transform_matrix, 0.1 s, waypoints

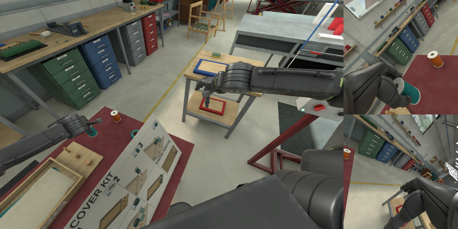R 472 -269 318, 14 0 -99, 99 0 14, 81, tips 13 -11 103, 18 86 105, 3 90 106, -10 90 102, -23 88 86. L 592 257 150, 13 5 -99, -92 -36 -14, 35, tips 13 -14 104, 17 -60 105, 3 -62 106, -11 -55 102, -23 -56 92. Base. Head -18 50. Camera 127 -25 680, 61 -20 -77, -31 -95 0
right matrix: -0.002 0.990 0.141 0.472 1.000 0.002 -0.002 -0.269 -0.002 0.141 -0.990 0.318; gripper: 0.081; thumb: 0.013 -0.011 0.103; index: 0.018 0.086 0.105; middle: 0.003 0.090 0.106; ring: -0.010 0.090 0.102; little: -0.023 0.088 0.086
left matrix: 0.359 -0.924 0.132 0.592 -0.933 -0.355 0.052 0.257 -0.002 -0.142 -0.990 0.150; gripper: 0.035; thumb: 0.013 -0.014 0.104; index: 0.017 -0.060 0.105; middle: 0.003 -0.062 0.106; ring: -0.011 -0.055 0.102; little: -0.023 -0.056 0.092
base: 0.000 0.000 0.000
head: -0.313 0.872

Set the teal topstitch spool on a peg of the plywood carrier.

right matrix: -0.002 0.990 0.142 0.473 1.000 0.002 -0.002 -0.269 -0.002 0.142 -0.990 0.318; thumb: 0.013 -0.010 0.103; index: 0.018 0.089 0.104
left matrix: 0.340 -0.932 0.128 0.585 -0.941 -0.336 0.050 0.321 -0.003 -0.138 -0.990 0.158; gripper: 0.020; thumb: 0.013 -0.026 0.103; index: 0.017 -0.054 0.104; middle: 0.003 -0.056 0.104
base: 0.000 0.000 0.001
head: -0.311 0.873
